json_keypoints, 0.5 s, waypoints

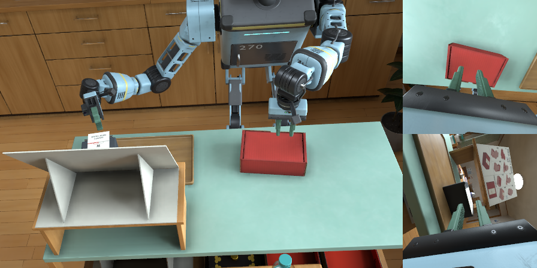R 452 -639 85, 95 32 0, 0 -2 100, 28. L 636 5 182, 0 0 -100, -14 -99 0, 30. Base. Camera 1599 -212 1184, -70 -3 -72, 1 100 -6
{"right": {"points": [338.5, -677.2, 84.8, 452.2, -638.6, 60.9, 452.4, -639.6, 108.9]}, "left": {"points": [636.7, 5.9, 302.3, 633.0, -19.2, 182.4, 639.8, 30.1, 182.2]}, "base": [0.0, 0.0, 0.000]}

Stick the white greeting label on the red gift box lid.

{"right": {"points": [342.3, -687.0, 73.1, 456.0, -648.8, 48.9, 456.3, -649.5, 96.9]}, "left": {"points": [637.0, 5.8, 301.1, 633.4, -18.9, 181.2, 640.2, 29.8, 181.1]}, "base": [-0.1, 0.6, 0.000]}
